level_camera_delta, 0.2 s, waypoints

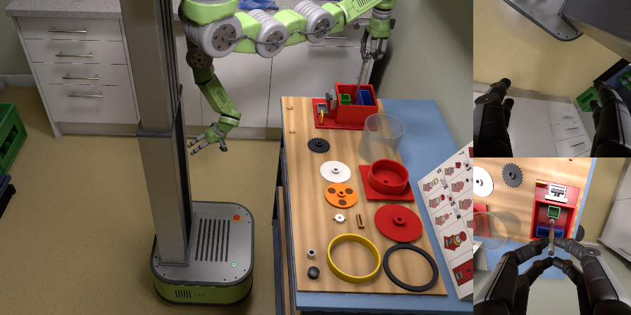R 472 818 1341, 0 100 0, -15 0 99, 4, tips 19 -11 147, 18 9 147, -18 6 145, -18 -5 145. L -119 1349 1448, -43 87 26, -82 -25 -51, 126, tips 18 74 147, 18 -74 147, -18 -74 147, -18 74 147. Base. Camera 1939, 1 70 71, 100 -1 0

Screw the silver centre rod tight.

R499499490500558499496t500517492i500476488m500480489r500520489 L500500500500500500500
